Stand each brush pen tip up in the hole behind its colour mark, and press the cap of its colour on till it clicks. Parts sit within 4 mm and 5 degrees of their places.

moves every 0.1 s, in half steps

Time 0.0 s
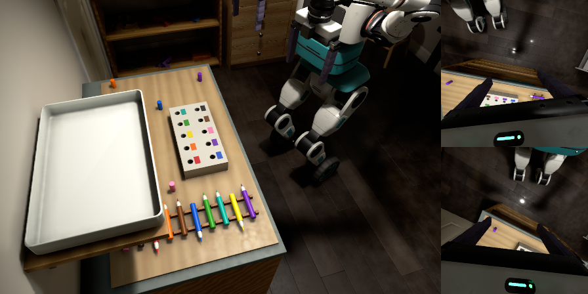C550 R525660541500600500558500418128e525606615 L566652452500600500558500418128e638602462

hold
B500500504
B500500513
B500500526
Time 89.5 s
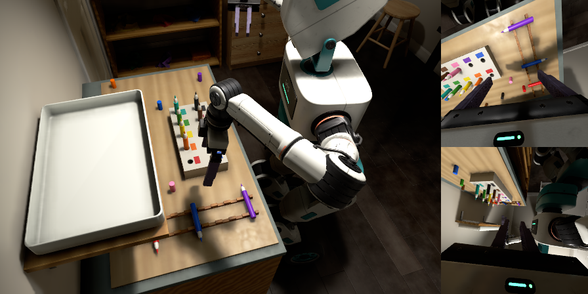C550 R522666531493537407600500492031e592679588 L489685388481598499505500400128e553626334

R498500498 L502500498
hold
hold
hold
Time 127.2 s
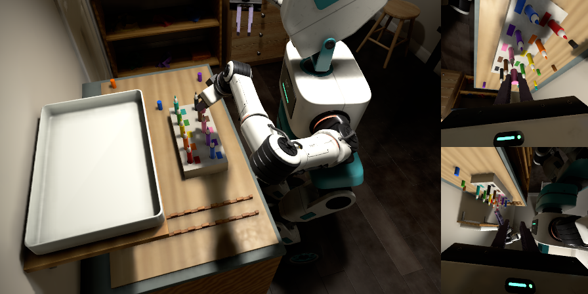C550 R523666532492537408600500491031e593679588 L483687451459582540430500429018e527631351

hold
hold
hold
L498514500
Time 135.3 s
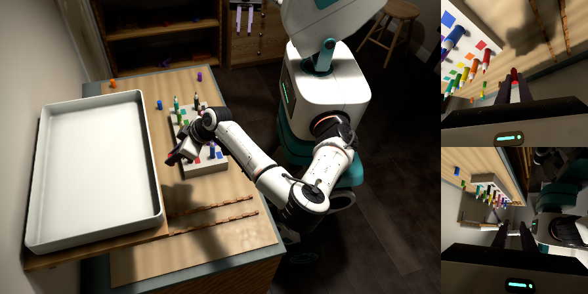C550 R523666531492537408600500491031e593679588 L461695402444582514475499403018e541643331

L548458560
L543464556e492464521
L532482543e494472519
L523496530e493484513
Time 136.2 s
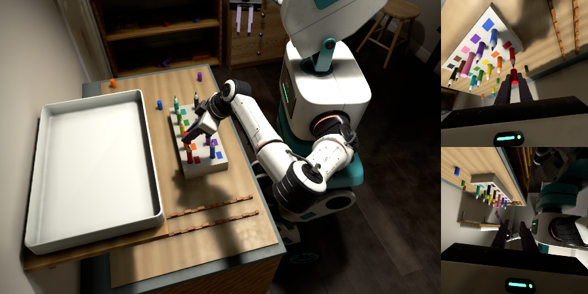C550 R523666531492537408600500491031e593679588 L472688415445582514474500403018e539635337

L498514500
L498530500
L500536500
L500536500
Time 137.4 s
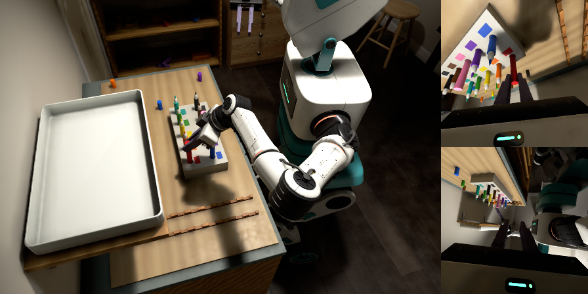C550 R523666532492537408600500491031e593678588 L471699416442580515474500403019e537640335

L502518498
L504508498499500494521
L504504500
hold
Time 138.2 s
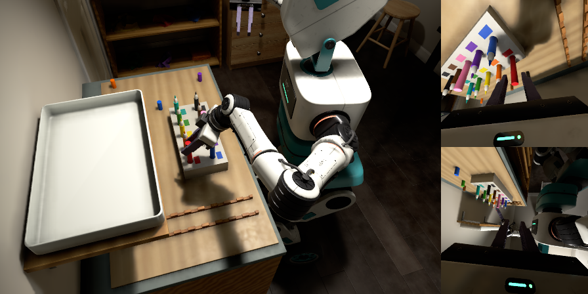C550 R523666531492537408600500491031e593679588 L472699416444582515474500403039e536640335

hold
hold
L508482497e510488499
L514466497e516480499
L498454500500500504500
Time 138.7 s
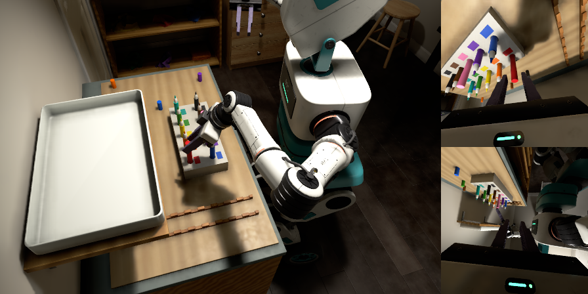C550 R523666531492537408600500491031e593678588 L473696415444582515474500403039e538638335

L472458503503500506500
L446494499503500508500
L427532493503500510500
L422554485501502510500
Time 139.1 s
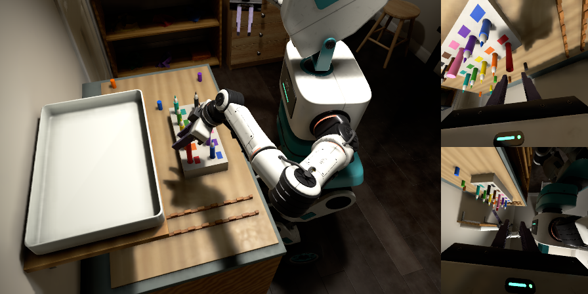C550 R523666532492537408600500491031e593678588 L463694415440578516474501403039e536639336

L426562483501502510500
L426562481501500508500e478532504
L424558481501500508500e475530510
L424548485e473524514
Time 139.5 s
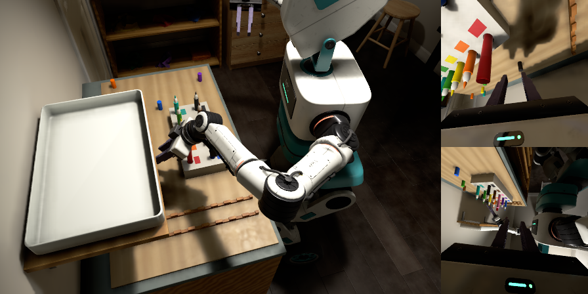C550 R523666531492537408600500491031e593679588 L448705412436575517474500404039e531647337

L428540486502498504500
L443528491
L459518494
L480508498500500502500
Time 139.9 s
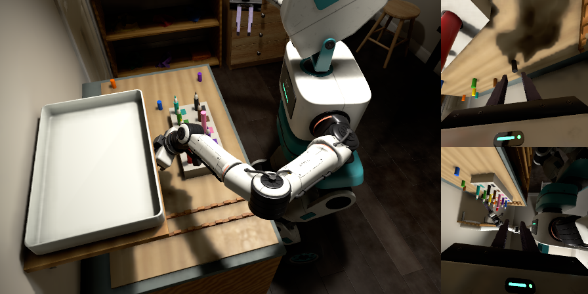C550 R522666531492537408600500491031e593679588 L433713409434573518474500403039e525650341

hold
L500500500
hold
L498504498
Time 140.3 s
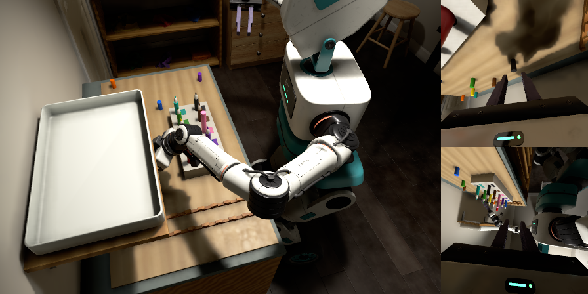C550 R523666531492537408600500491031e593679588 L433714410434573518474500403039e525651341

L494520501
L488538503
L484544503
L484542503
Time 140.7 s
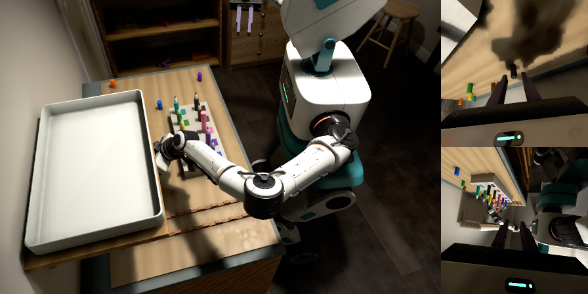C550 R522666531492537408600500491031e593679588 L430720410434573518474500403039e523654343

L488530503
L492520501
L496510500
hold
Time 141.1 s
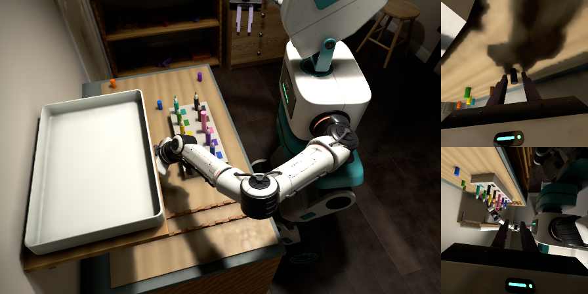C550 R523666531492537408600500491031e593679588 L428725410434573518474500403039e521657344

hold
L500498502500500500461
hold
L500500500
hold
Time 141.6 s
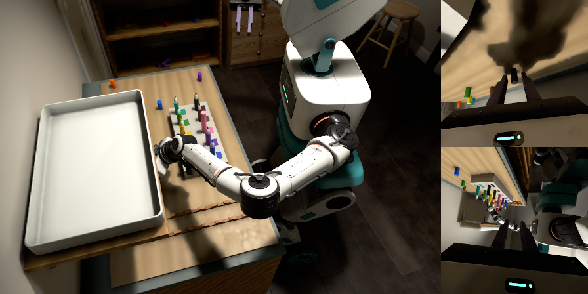C550 R523666531492537408600500491031e593679588 L428725410434573518474500403034e521657344

hold
hold
hold
hold
L500486500
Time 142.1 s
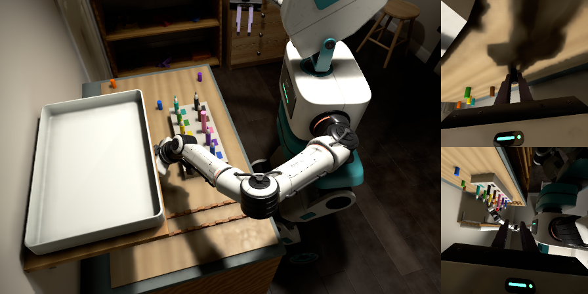C550 R523666531492537408600500491031e593679588 L429725410434573518474500403018e521657344

L502468502
L515448515500504500500
L529436530500508498500e512464497
L540432547500512498500e510458503
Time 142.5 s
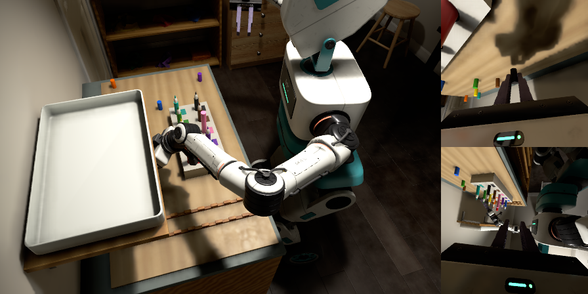C550 R523666531492537408600500491031e593679588 L432715413435573520472500404018e523652343

L550434562500514498500
L555438571500516500500
L555442575500516500500
L555448577500516498500
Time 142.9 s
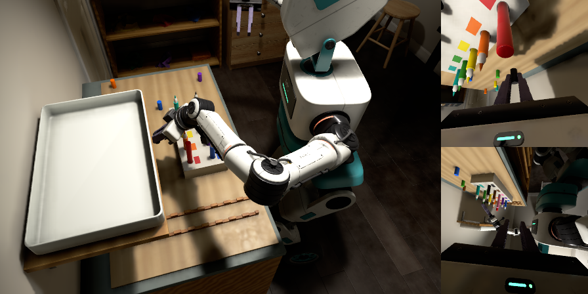C550 R523666531492537408600500491031e593679588 L445700430438573527460500408018e524644346

L553452579500516498500
L554454583500518500500
L554458585500518500500e491464537
L554464587500518500500
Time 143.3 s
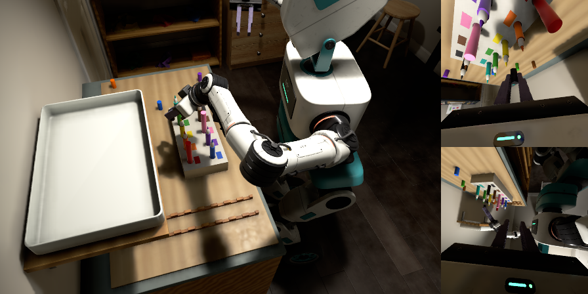C550 R523666531492537408600500491031e593679588 L456691446442574534450500414018e522636353

L554470589500518500500
L553482594502520500500
L549492596502520500500
L545500592502520500500
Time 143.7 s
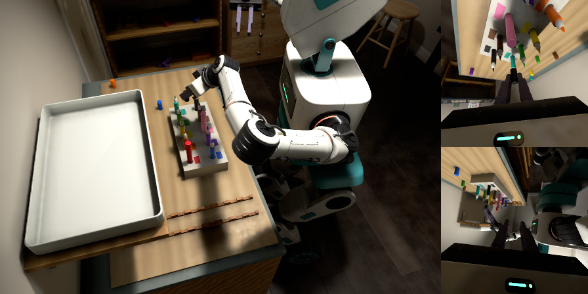C550 R523666531492537408600500491031e593679588 L468687466447574542438500422018e518632364

L538504585500518502500e483490554
L528506566500514502500e488490545
L520504544502508500500
L510502521502504500500
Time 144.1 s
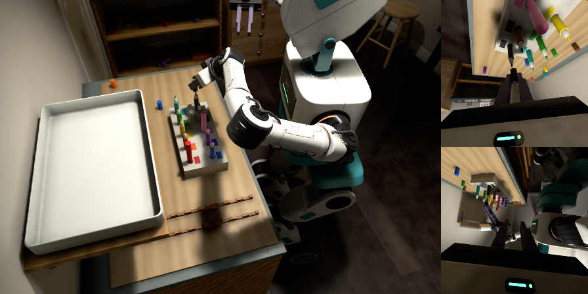C550 R523666532492537408600500491031e593679588 L475688481451573548430500429018e516630374

hold
L500500500
hold
L500502500
L500512500
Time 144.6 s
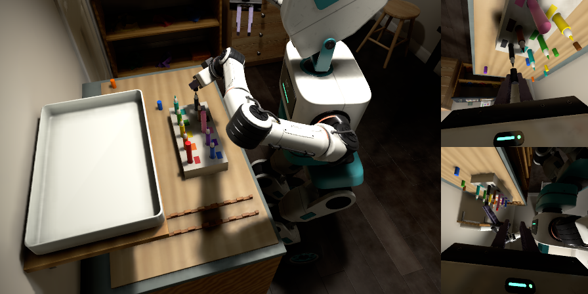C550 R523666531492537408600500491031e593679588 L475688481451573548430500429018e515631374

L500526500
L500534500
L500536500
L500532500
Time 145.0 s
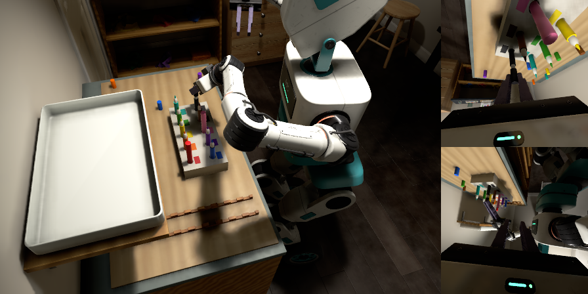C550 R523666531492537408600500491031e593679588 L475695481451573548430500429018e514633375

L500526500
L500522500
L500520500
L502522500
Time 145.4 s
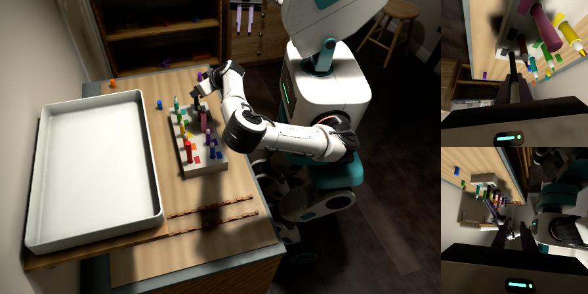C550 R523666531492537408600500491031e593679588 L475698481450572549430500429018e513635375

L500528500
L500530498
L500528498
L502518498495500494500
